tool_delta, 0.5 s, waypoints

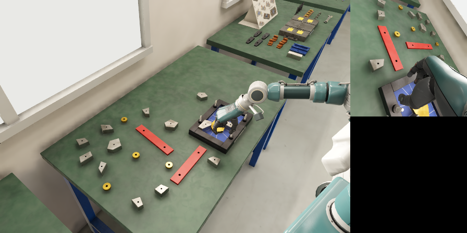R 220 753 701, 3 100 1, -100 3 -4, 29, tips 15 17 125, 15 77 125, 6 44 74, -10 40 66, -22 39 60. Base. Camera 1696, 2 69 72, 100 -2 0

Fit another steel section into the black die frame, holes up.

R569532516496499416501t500499500i501500500m500500500r500501499l500500499 B500500500
